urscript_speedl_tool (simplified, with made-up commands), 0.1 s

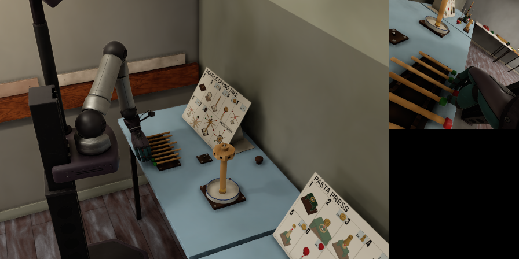R -234 1323 1763, 15 99 -2, 38 -7 -92, 17, tips 15 30 125, 21 60 125, 4 64 125, -12 65 122, -28 66 109. Base. Camera 2115, 0 55 83, 100 0 0

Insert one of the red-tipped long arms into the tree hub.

speedl(in_tool([0.000, 0.000, 0.000, 0.00, 0.00, 0.00]), a=5)
rq_move(216)
set_thumb([0.000, 0.045, 0.006])
set_index([0.000, -0.030, 0.000])
set_middle([0.000, -0.025, 0.005])
set_ring([0.000, -0.035, 0.000])
set_little([0.000, 0.000, 0.000])
set_base([0.000, 0.000, 0.00])
